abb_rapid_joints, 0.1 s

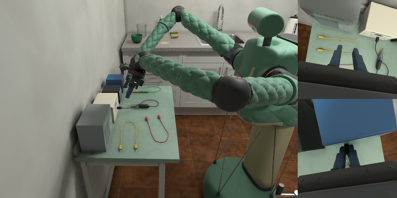R joints -47 128 24 108 -102 42 -112, 805 -462 52, 42 -9 -90, -21 -98 0, 11. L joints 111 32 -102 105 -96 72 -118, 820 25 245, 42 -9 -90, -21 -98 0, 28. Torso joints 579. Camera 887 1072 816, -14 -85 -50, -98 17 -2
T_ROB_R: MoveAbsJ [-47.4,127.9,24.5,108.3,-101.6,42.2,-112.3], vmax, fine, tool0;
T_ROB_R: g_MoveTo 10.8;
T_ROB_L: MoveAbsJ [111.3,32.5,-102.4,105.1,-95.8,71.9,-117.5], vmax, fine, tool0;
T_ROB_L: g_MoveTo 27.8;
Set_torso [578.8];

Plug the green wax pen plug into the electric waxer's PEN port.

T_ROB_R: MoveAbsJ [-47.3,127.6,24.5,108.6,-101.9,41.9,-112.0], vmax, fine, tool0;
T_ROB_R: g_MoveTo 27.8;
